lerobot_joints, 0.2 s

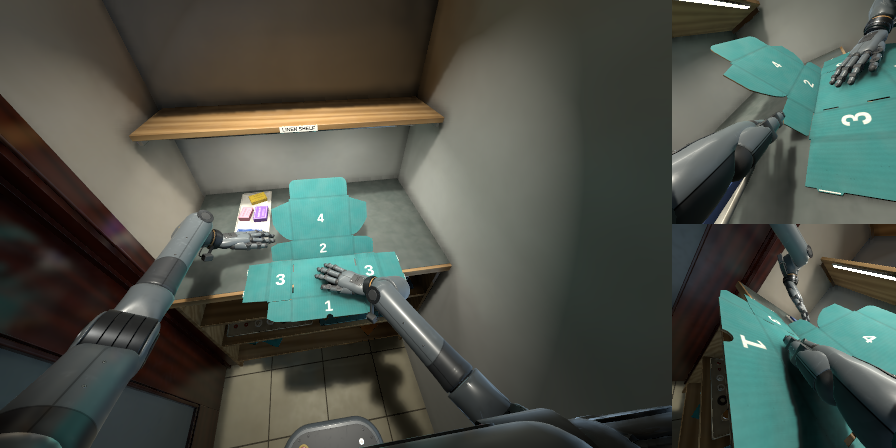R joints -1 19 -26 97 50 -39 -38, 511 -74 809, 19 27 -94, 63 71 33, 28, tips 58 103 74, 33 142 96, 6 153 101, -22 144 97. L joints 41 27 -17 47 77 -66 -59, 664 230 866, -6 -18 -98, -58 81 -11, 27, tips 58 -103 74, 33 -140 100, 6 -152 101, -22 -144 97. Torso joints 766. Base. Camera 128 -11 1524, 71 -9 -70, -13 -99 0
{"right_j1.pos": -0.6, "right_j2.pos": 19.2, "right_j3.pos": -25.6, "right_j4.pos": 96.8, "right_j5.pos": 49.7, "right_j6.pos": -39.1, "right_j7.pos": -38.3, "right_grip.pos": 29, "right_thumb_x.pos": 58.0, "right_thumb_y.pos": 103.2, "right_thumb_z.pos": 74.1, "right_index_x.pos": 33.3, "right_index_y.pos": 142.5, "right_index_z.pos": 96.3, "right_middle_x.pos": 5.6, "right_middle_y.pos": 153.2, "right_middle_z.pos": 101.0, "right_ring_x.pos": -21.9, "right_ring_y.pos": 144.0, "right_ring_z.pos": 96.9, "left_j1.pos": 41.4, "left_j2.pos": 26.8, "left_j3.pos": -16.7, "left_j4.pos": 46.8, "left_j5.pos": 77.1, "left_j6.pos": -66.1, "left_j7.pos": -59.1, "left_grip.pos": 28, "left_thumb_x.pos": 58.3, "left_thumb_y.pos": -103.1, "left_thumb_z.pos": 74.1, "left_index_x.pos": 33.0, "left_index_y.pos": -140.3, "left_index_z.pos": 99.7, "left_middle_x.pos": 5.6, "left_middle_y.pos": -152.4, "left_middle_z.pos": 101.4, "left_ring_x.pos": -21.9, "left_ring_y.pos": -144.1, "left_ring_z.pos": 96.7, "t1.pos": 766.0, "forward.pos": 0.0, "left.pos": 0.0, "turn_left.pos": 0.0}

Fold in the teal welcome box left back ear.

{"right_j1.pos": 0.7, "right_j2.pos": 18.7, "right_j3.pos": -26.1, "right_j4.pos": 94.8, "right_j5.pos": 47.7, "right_j6.pos": -41.7, "right_j7.pos": -36.1, "right_grip.pos": 14, "right_thumb_x.pos": 57.8, "right_thumb_y.pos": 103.7, "right_thumb_z.pos": 74.2, "right_index_x.pos": 33.3, "right_index_y.pos": 141.5, "right_index_z.pos": 97.3, "right_middle_x.pos": 5.6, "right_middle_y.pos": 140.7, "right_middle_z.pos": 113.4, "right_ring_x.pos": -20.9, "right_ring_y.pos": 136.6, "right_ring_z.pos": 104.5, "left_j1.pos": 42.3, "left_j2.pos": 27.0, "left_j3.pos": -19.9, "left_j4.pos": 48.1, "left_j5.pos": 74.0, "left_j6.pos": -67.3, "left_j7.pos": -59.2, "left_grip.pos": 27, "left_thumb_x.pos": 57.6, "left_thumb_y.pos": -103.4, "left_thumb_z.pos": 74.1, "left_index_x.pos": 33.1, "left_index_y.pos": -143.5, "left_index_z.pos": 95.5, "left_middle_x.pos": 5.6, "left_middle_y.pos": -151.8, "left_middle_z.pos": 101.9, "left_ring_x.pos": -21.9, "left_ring_y.pos": -143.3, "left_ring_z.pos": 97.2, "t1.pos": 765.5, "forward.pos": 0.0, "left.pos": 0.0, "turn_left.pos": 0.0}
